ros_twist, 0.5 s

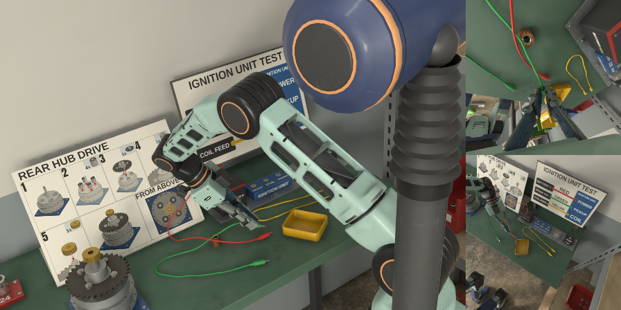R 535 1 78, -22 -54 -81, 82 -56 15, 11. Base. Camera -386 524 861, 77 -41 -49, -53 -84 -12

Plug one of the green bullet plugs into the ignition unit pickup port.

twist: {linear: {x: 0.108, y: -0.110, z: 0.047}, angular: {x: 0.54, y: -0.81, z: -0.53}}
gripper: {position: 0.000}
cmd_vel: {linear: {x: 0.000, y: 0.000}, angular: {z: 0.000}}
